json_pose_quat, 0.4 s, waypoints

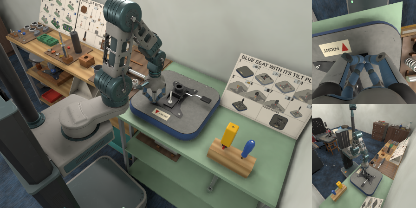R 452 -54 90, 0 0 -100, 74 68 0, 7, tips 0 -13 157, 14 0 157, 0 13 158, -12 0 157. Base. Camera -169 -617 921, 52 46 -72, 68 -73 2
{"arm": {"position": [0.452, -0.054, 0.090], "rotation": [0.002, -0.402, -0.916, 0.001], "gripper": 0.007, "thumb": [0.000, -0.013, 0.157], "index": [0.014, 0.000, 0.157], "middle": [0.000, 0.013, 0.158], "ring": [-0.012, 0.000, 0.157]}, "base": [0.000, 0.000, 0.000]}

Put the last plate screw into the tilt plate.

{"arm": {"position": [0.452, -0.054, 0.092], "gripper": 0.000, "thumb": [0.000, -0.011, 0.156], "index": [0.011, 0.000, 0.156], "middle": [0.000, 0.010, 0.156], "ring": [-0.010, 0.000, 0.156]}}
